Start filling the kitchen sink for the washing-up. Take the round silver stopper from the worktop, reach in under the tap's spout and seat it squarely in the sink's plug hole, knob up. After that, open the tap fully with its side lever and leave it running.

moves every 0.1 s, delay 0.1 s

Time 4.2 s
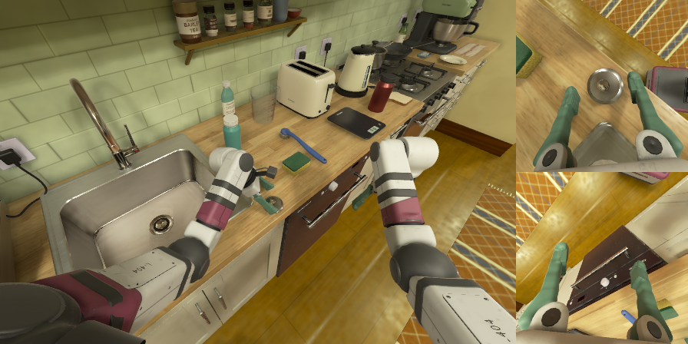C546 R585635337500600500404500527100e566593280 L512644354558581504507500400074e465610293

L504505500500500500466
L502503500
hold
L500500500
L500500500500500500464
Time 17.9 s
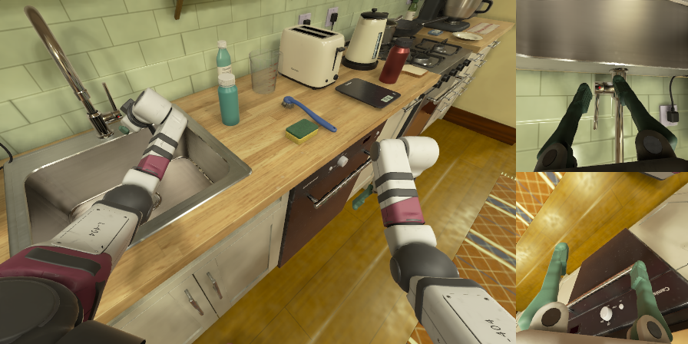C546 R585634337500600500404500527100e566593280 L400596396432551552450519415036e437590311

L493474510503508516500
L493475509503509516500
L492475508503509516500
L493477507503508514500
L495481505503507512500
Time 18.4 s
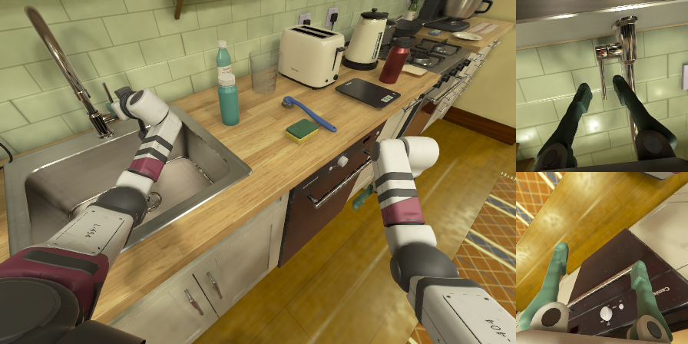C546 R585634337500600500404500527100e566593280 L396582401429527565434506425036e433590310

L495486504503506510500
L495489504502505507500
L496495503501503504500
L498498502
L499499501
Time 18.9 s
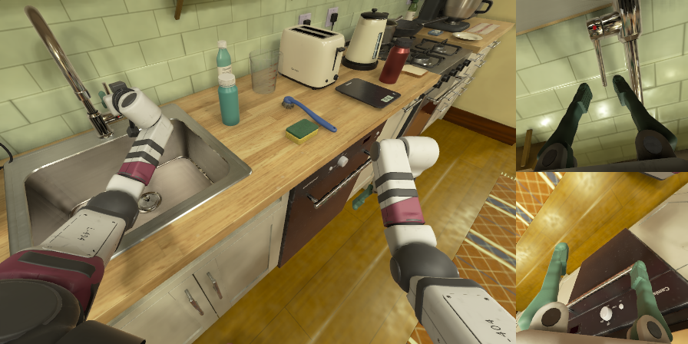C546 R585634337500600500404500527100e566593280 L394578403432517571428500431036e430591309

hold
hold
L494502504
L489503509
L485503513
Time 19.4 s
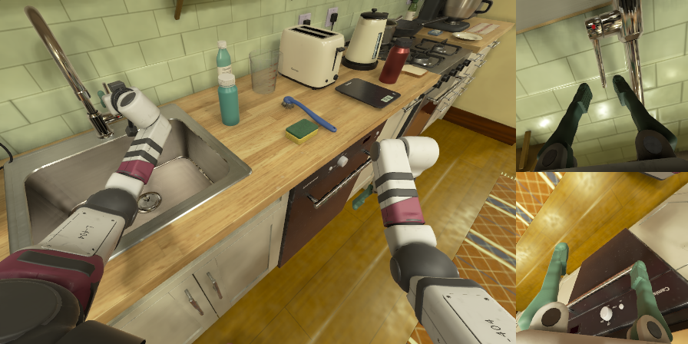C546 R585634337500600500404500527100e566593281 L391578405432517571428500431036e430589310

L483503515
L483503515
L485503513500500500484
L489502510
L493501508
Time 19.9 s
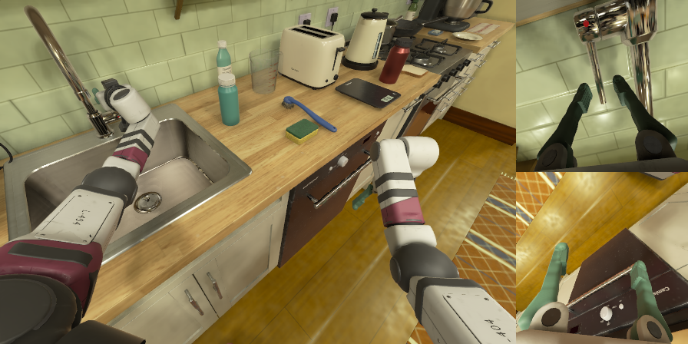C546 R585634337500600500404500527100e566593280 L383580413431517571428500430036e432579315

L495501505
L497501503
hold
hold
L500500500
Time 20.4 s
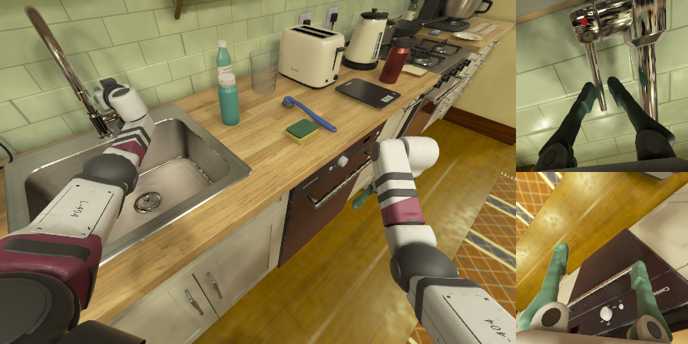C546 R585634337500600500404500527100e566593280 L382581414432518571428500430020e433575317

L500500500500500500480
hold
hold
hold
hold
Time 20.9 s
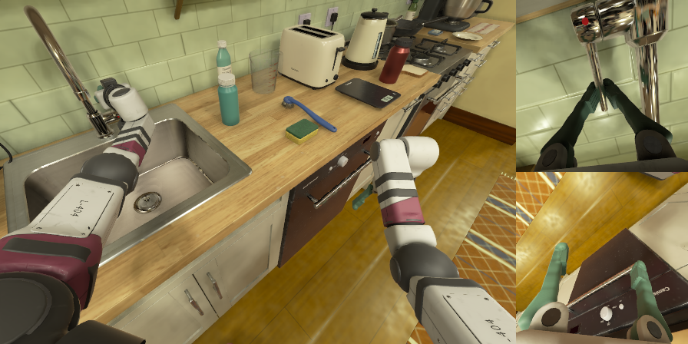C546 R585634337500600500404500527100e566593280 L382581414431518571428500430003e433575317

hold
hold
hold
L501499497
L503499494
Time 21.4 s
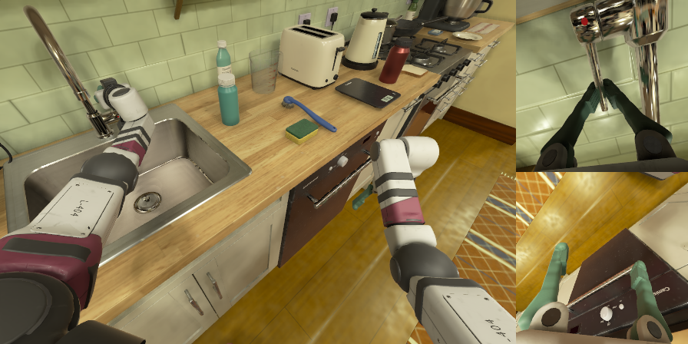C546 R585635337500600500404500527100e566593280 L382581414432518571428499431002e433575317

L507500489
L512501483
L516504478
L516507478
L514508480
